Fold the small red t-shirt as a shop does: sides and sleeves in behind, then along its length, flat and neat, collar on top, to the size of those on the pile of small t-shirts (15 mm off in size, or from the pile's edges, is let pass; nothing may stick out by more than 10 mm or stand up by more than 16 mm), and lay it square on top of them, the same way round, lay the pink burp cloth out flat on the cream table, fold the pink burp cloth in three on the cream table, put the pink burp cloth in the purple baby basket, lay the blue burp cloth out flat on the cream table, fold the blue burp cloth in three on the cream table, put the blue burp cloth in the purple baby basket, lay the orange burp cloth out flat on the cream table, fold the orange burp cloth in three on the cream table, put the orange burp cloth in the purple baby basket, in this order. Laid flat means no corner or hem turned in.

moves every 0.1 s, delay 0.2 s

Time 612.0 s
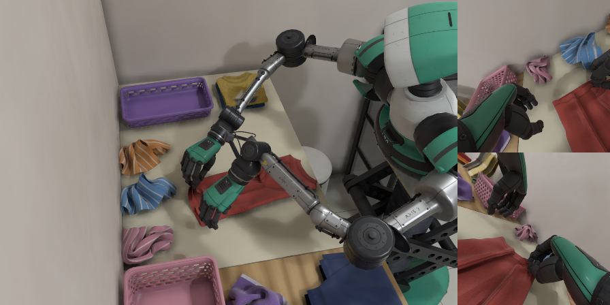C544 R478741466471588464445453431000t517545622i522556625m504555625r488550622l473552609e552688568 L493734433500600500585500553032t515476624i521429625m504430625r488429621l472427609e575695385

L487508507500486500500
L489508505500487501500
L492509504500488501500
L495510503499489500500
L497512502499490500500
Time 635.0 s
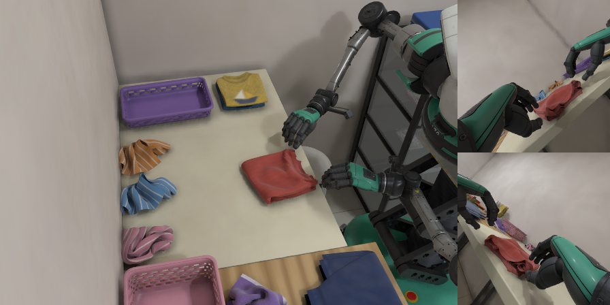C544 R556741509456567440460426446021t514529625i521565625m504565626r488566622l472567609e629683608 L575741468423563511562578491020t515471624i521436625m504436625r488436622l473434609e638714377

hold
Rt501499500m500501500r500501500l501501500 L500499500
R500498501500502500500 L497490498499502497500
R500496502501505499500l500501500 L494479495498504493500
R501494504501506498500t500498500i500502500m500502500r500502500l500502500 L492475493498505490500
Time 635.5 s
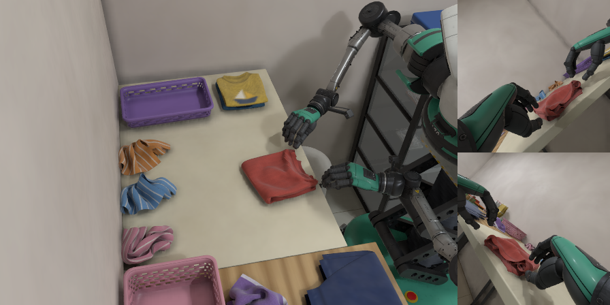C544 R556741509456567441460426446022t515528625i521565625m504566626r488566622l472568609e629683608 L575741468423563511562578490020t515471624i521436625m504436625r488436622l473434609e638714377

R501494506502507499500t500499500i500501500m500501500r500501500l500501500 L489477494498506489500t500501500i500498500m500498500r500498500l500498500
R501494509502508499500t500495500i500505500m500504500r500504500l500504500 L485484497497508489500t500505500i500494500m500494500r500494500l500494500
R501494511501508499500t500499500i500501500m500500499r500501500l500501500 L481492500496510489500t500501500i500499500m500498500r500498500l500498500e494472493
R502494515499507501500t500494500i500506500m500505500r500505500l500506500e517497503 L476498502496510488500t500505500i500495500m500495500r500495500l500495500e489473497
R504494519498506504500t500499500i500501500m500501500r500501500l500501500e518494504 L473498505496510488500t500501500i500499500m500499500r500499500l500499500
